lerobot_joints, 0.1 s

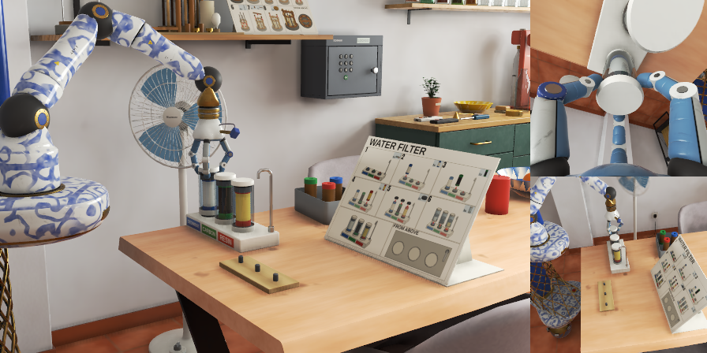R joints -69 44 -45 96 37 57 163, 447 303 162, -1 1 -100, -88 -47 1, 51, tips 0 -32 145, 30 18 146, -29 18 146. Torso joints 545. Base. Camera 671 -1497 519, -4 98 -20, 100 4 0
{"j1.pos": -69.2, "j2.pos": 44.2, "j3.pos": -45.3, "j4.pos": 95.5, "j5.pos": 37.2, "j6.pos": 56.8, "j7.pos": 162.5, "grip.pos": 36, "thumb_x.pos": 0.0, "thumb_y.pos": -31.9, "thumb_z.pos": 145.4, "index_x.pos": 29.9, "index_y.pos": 17.8, "index_z.pos": 145.6, "middle_x.pos": -29.0, "middle_y.pos": 17.9, "middle_z.pos": 145.7, "t1.pos": 545.2, "forward.pos": 0.0, "left.pos": 0.0, "turn_left.pos": 0.0}

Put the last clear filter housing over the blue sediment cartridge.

{"j1.pos": -69.7, "j2.pos": 44.2, "j3.pos": -45.5, "j4.pos": 95.6, "j5.pos": 36.7, "j6.pos": 56.3, "j7.pos": 162.6, "grip.pos": 26, "thumb_x.pos": 0.0, "thumb_y.pos": -24.9, "thumb_z.pos": 143.4, "index_x.pos": 18.9, "index_y.pos": 12.8, "index_z.pos": 142.6, "middle_x.pos": -19.0, "middle_y.pos": 11.9, "middle_z.pos": 142.7, "t1.pos": 545.2, "forward.pos": 0.0, "left.pos": 0.0, "turn_left.pos": 0.0}
